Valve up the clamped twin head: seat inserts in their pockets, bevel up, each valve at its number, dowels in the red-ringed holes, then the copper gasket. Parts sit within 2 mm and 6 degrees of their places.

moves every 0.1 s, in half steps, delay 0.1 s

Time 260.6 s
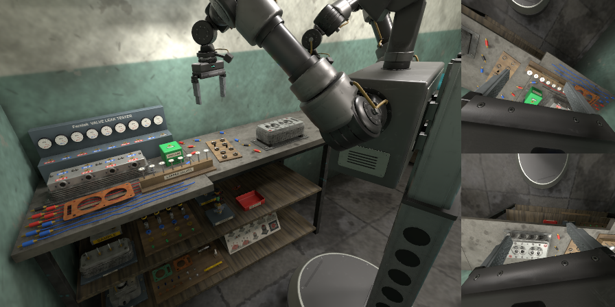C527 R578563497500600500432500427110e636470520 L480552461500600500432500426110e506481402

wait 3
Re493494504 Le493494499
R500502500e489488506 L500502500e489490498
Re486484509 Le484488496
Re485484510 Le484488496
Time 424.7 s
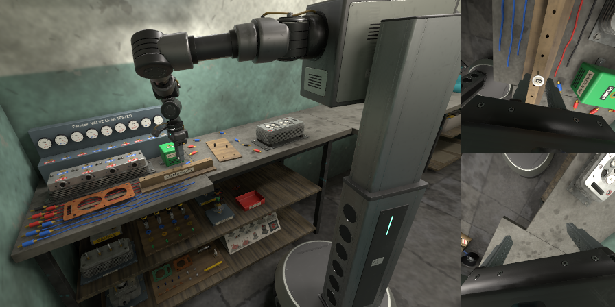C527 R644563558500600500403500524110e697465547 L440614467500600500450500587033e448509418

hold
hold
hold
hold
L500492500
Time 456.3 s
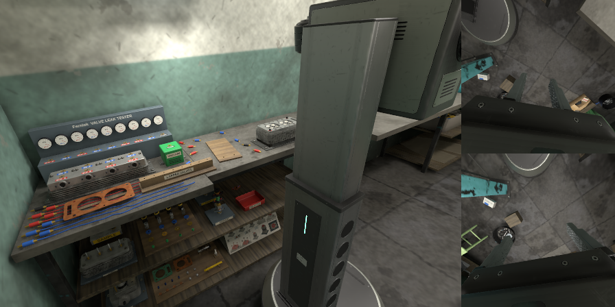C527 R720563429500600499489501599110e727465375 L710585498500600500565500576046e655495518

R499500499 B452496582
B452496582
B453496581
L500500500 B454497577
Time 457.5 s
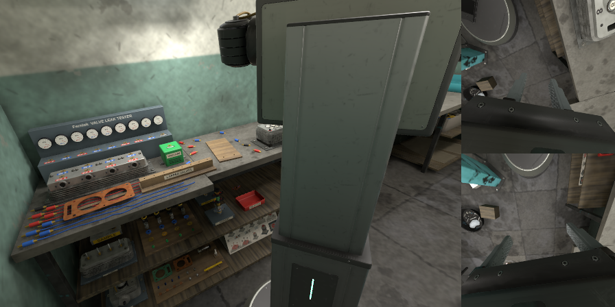C527 R662563460500600500436500577110e699465420 L615584513501600500513500599046e559495500

R504502501
L503502503
hold
hold
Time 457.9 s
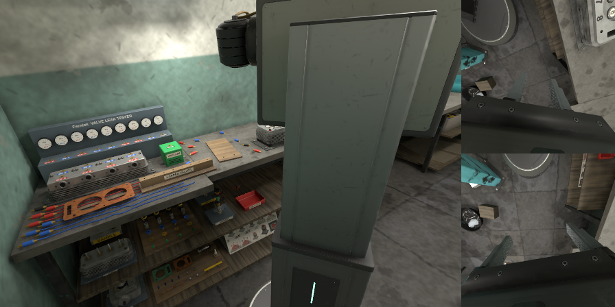C527 R661563461500600500435500576110e698465420 L614585513500600500511500599046e557495498

R499498499
hold
hold
hold
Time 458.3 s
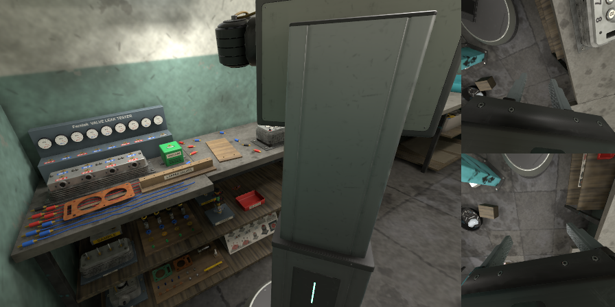C527 R661563461500600500435500576110e698465420 L613584513501600500511500599046e557495498

L487502499500496500479
L470504497500492500500
L439508495500486500500
L415510494500480500500e418492543
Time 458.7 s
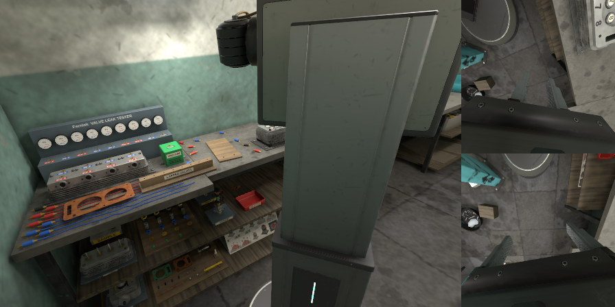C527 R661563461500600500435500576110e698465421 L611585513500600500508500600029e554495500

L392514492500476500500e398486547
L384516489500474500500e395490541
L381516489500472500500
L381516489497470500500
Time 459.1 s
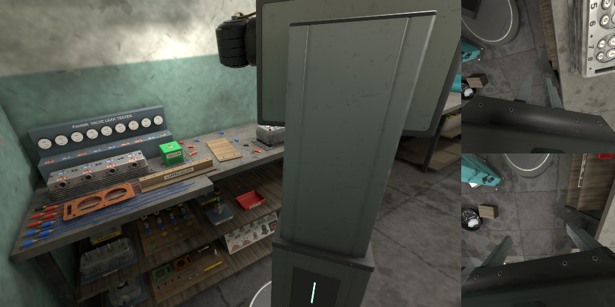C527 R661563461500600500435500576110e698465420 L592588511500600501493499600025e535494508

L381516489497470500500
L381518489499472501500
L381518489499472501500e389508510
L381516489499472501500
